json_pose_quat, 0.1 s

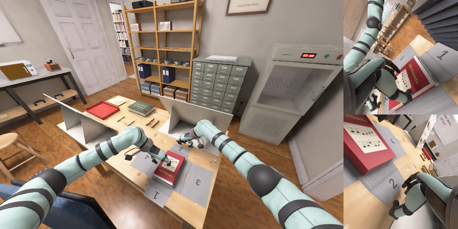R 610 7 10, 5 -4 -100, 25 97 -3, 25, tips 14 13 90, 13 66 91, 5 37 62. L 452 111 57, 4 -15 -99, 17 98 -14, 33, tips 13 -7 99, 13 -69 96, 5 -36 62. Base. Camera 158 14 574, 80 12 -59, 14 -99 -2
{"right": {"position": [0.610, 0.007, 0.010], "rotation": [0.029, 0.125, 0.992, -0.018], "gripper": 0.025, "thumb": [0.014, 0.013, 0.090], "index": [0.013, 0.066, 0.091], "middle": [0.005, 0.037, 0.062]}, "left": {"position": [0.452, 0.111, 0.057], "rotation": [0.026, 0.084, 0.993, -0.073], "gripper": 0.033, "thumb": [0.013, -0.007, 0.099], "index": [0.013, -0.069, 0.096], "middle": [0.005, -0.036, 0.062]}, "base": [0.000, 0.000, 0.000]}

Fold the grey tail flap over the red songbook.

{"right": {"position": [0.617, 0.005, 0.009], "rotation": [0.030, 0.120, 0.992, -0.023], "thumb": [0.013, 0.013, 0.091], "index": [0.013, 0.065, 0.092]}, "left": {"position": [0.443, 0.113, 0.055], "rotation": [0.047, 0.096, 0.994, -0.015], "gripper": 0.034, "thumb": [0.012, -0.007, 0.093], "index": [0.013, -0.068, 0.091], "middle": [0.005, -0.037, 0.062]}}
